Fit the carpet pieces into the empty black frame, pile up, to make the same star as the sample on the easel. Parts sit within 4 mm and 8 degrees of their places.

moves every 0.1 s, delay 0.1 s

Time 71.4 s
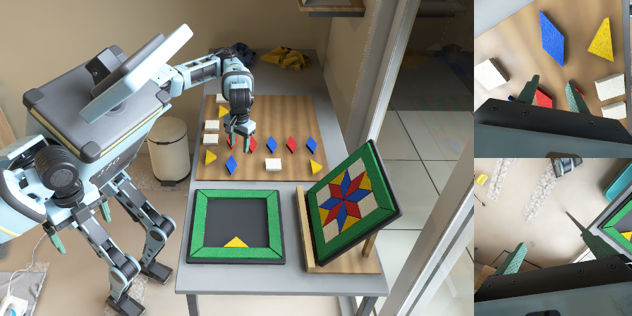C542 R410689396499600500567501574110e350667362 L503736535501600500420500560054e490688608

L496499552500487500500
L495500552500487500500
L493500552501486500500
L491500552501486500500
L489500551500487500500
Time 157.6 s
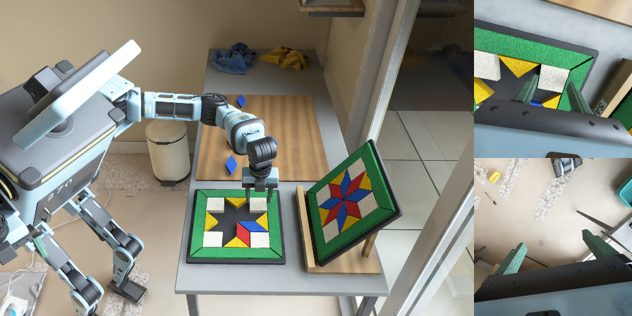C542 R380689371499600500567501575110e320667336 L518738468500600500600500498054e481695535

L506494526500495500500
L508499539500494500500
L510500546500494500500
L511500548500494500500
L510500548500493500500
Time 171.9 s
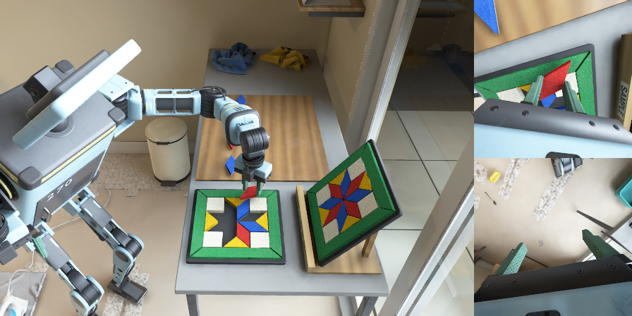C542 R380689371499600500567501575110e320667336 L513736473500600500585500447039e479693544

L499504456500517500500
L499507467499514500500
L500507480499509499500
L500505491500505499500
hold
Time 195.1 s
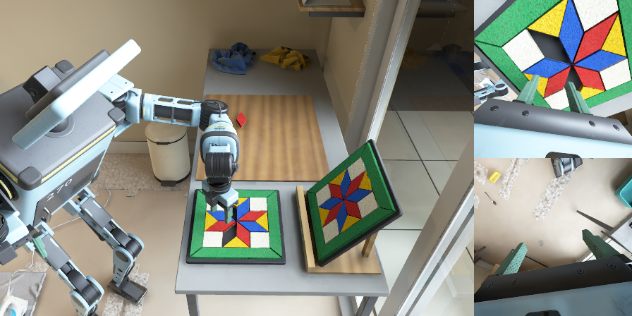C542 R380689371499600500567501575110e320667336 L488736452500600500571500430054e481696528

L506500552500496501500
L507500552500496500500
L507500552500496500500
L507500552500496500500
L507500553500496501500
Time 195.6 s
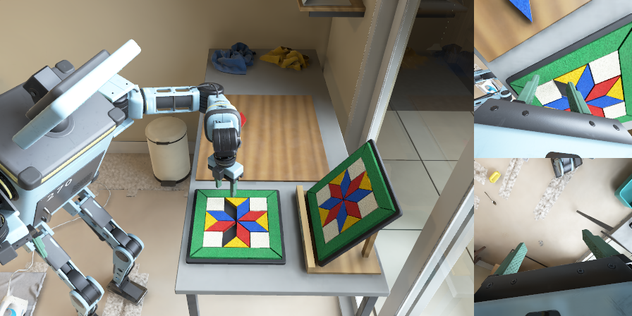C542 R380689371499600500567501575110e320667336 L492736479500600499576499435054e476694554

L507500552500496501500
L507500552501496500500
L507500552501496500500
L507500552500496500500
L507500553500496500500
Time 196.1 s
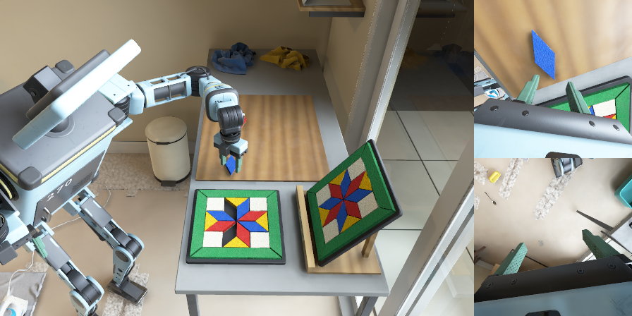C542 R380689371499600500567501575110e320667336 L495736508500600500581500441054e464690578

L507500553500496500500
L507500552500496500500
L507500552500496500500
L507500552500496500500
L507500553501496500500
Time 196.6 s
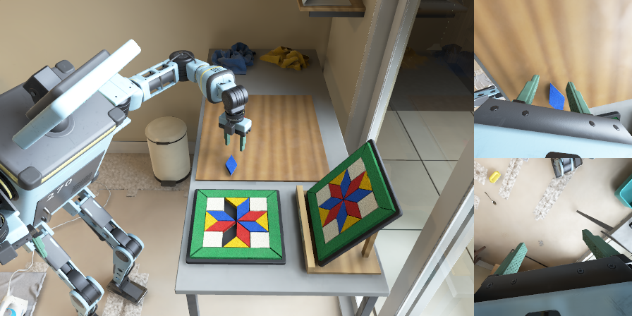C542 R380689371499600500567501575110e320667336 L499736536500600499585500447054e447683593

L507500553501496500500
L507500552500496500500e479493512
L507500553500496500500e480495510
L507500552501496499500e483495508
L506502551501496500500e486496506
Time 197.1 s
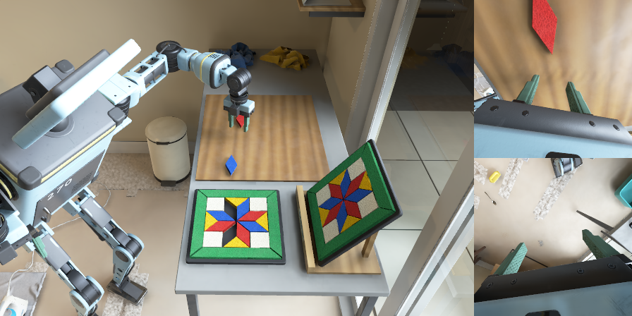C542 R380689371499600500567501574110e320667336 L503736564500600499589500453054e435678601

L506502547500496500500
L505504536501496500500
L503504522
L501503510
L500501503500499500500
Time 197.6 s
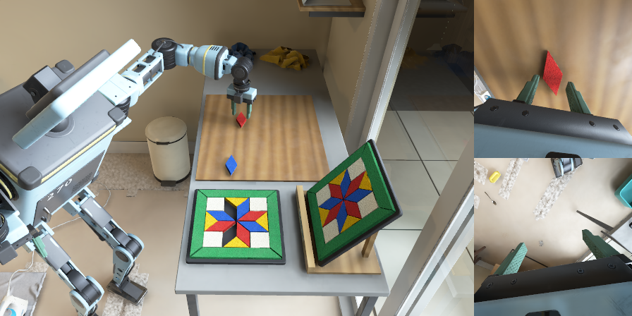C542 R380689371499600500567501574110e320667336 L506738585500600500591500459054e431676602

hold
hold
L500506499
L500512499
L500512499
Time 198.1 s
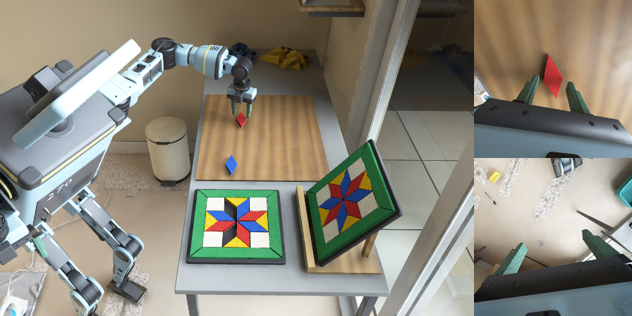C542 R380689371499600500567501575110e320667336 L506739586500600500592500460054e431676602

L500509499
hold
hold
L500500500
hold
L500500500500500500494
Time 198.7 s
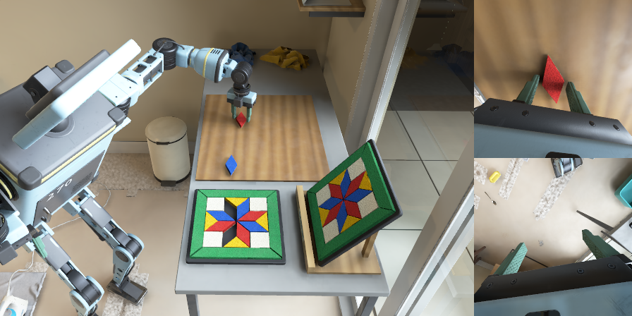C542 R380689371499600500567501575110e320667336 L506743585500600500592500460054e431677602

hold
L500500500500500500494
hold
L500500500500500500494
hold
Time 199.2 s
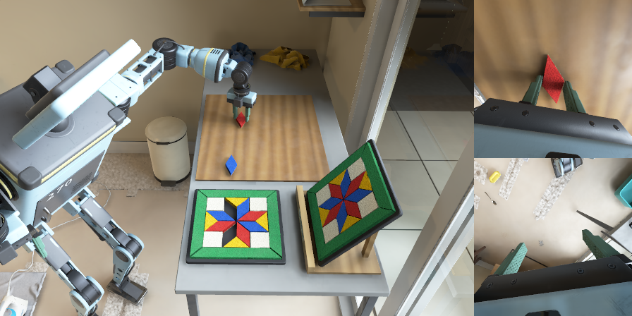C542 R380689371499600500567501575110e320667336 L506743585500600500592500460042e431677602

L500500500500500500494
hold
L500500500500500500494
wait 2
L500491499
L500483497
L499482493
L499487486500498500500
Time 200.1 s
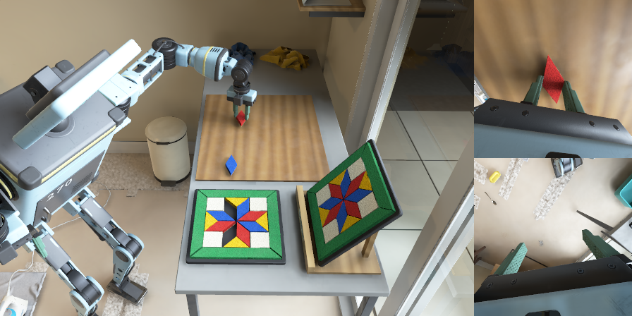C542 R380689371499600500567501575110e320667336 L506739585500600500592500460039e431676602

L498493473500497500500
L497498460499496500500
L496500452500496500500
L496501450500496501500
L496501450499496501500
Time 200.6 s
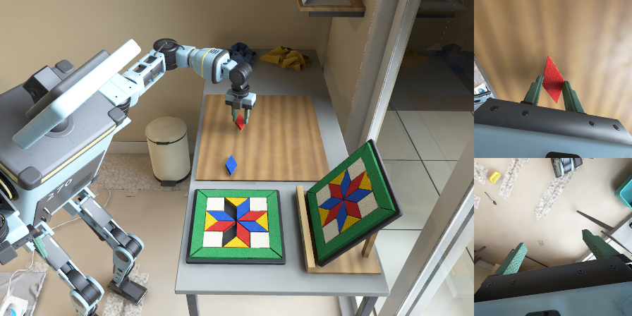C542 R380689371499600500567501575110e320667336 L504735569500600500594500465039e434677601

L496500450499496500500
L496500450500496500500
L495500450500496500500
L495500450500495500500
L496500450500495500500
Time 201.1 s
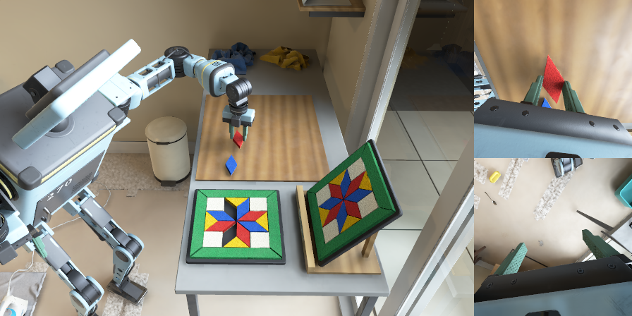C542 R380689371499600500567501575110e320667336 L502736542500600500596500473039e445682595

L496500449499496501500e529512476
L496500450500496501500e528510474
L496500450500496500500
L495501451500496500500
L495500450500496500500
